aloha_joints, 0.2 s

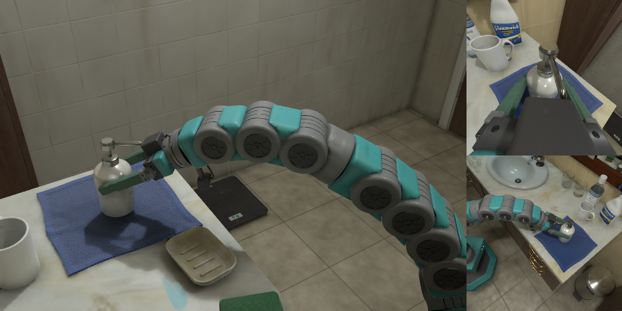R joints -1 8 -1 10 2 19 -1, 786 40 897, 86 5 -50, 6 -100 0, 68. Torso joints 109. Camera 399 689 1457, 19 -79 -58, -97 -24 0
[-0.025, 0.144, -0.011, 0.169, 0.041, 0.328, -0.014, 0.85, 0.109]

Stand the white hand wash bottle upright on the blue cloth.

[-0.026, 0.141, -0.012, 0.178, 0.042, 0.318, -0.013, 0.79, 0.109]
